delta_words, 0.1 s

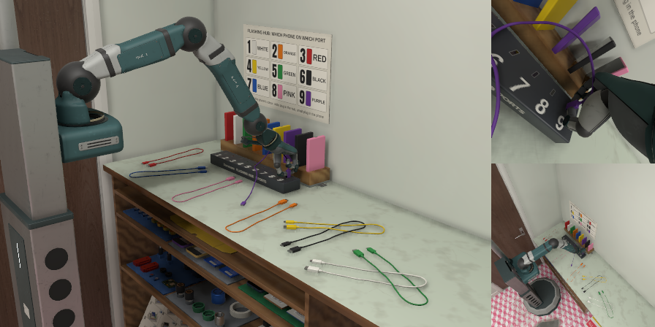R 138 687 1913, 16 98 -10, 79 -6 61, 4, tips 17 33 105, 18 60 108, 6 45 62. Base. Camera 732, 0 32 95, 100 1 0

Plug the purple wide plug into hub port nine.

R left 2 down 10 tipaway 0 close 4t502515493i503483491m500500500 B500500500
